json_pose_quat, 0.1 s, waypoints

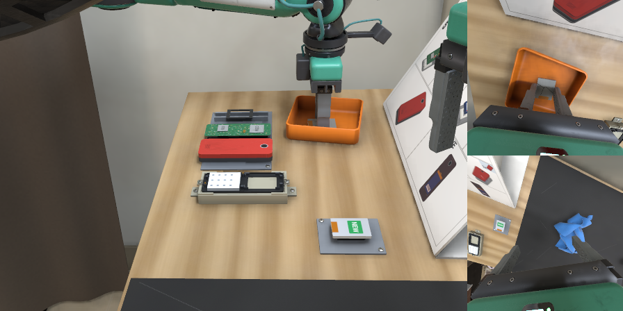R 561 -451 213, 0 0 -100, 0 -100 0, 110. L 726 6 17, 1 1 -100, -53 -85 -1, 35. Camera 213 -684 452, 38 77 -51, 88 -47 -5
{"right": {"position": [0.561, -0.451, 0.213], "rotation": [0.001, -1.000, 0.000, 0.001], "gripper": 0.110}, "left": {"position": [0.726, 0.006, 0.017], "rotation": [0.007, -0.962, 0.274, -0.003], "gripper": 0.035}}

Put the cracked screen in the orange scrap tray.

{"right": {"position": [0.561, -0.450, 0.213]}, "left": {"position": [0.726, 0.006, 0.018], "rotation": [0.007, -0.962, 0.274, -0.002], "gripper": 0.045}}
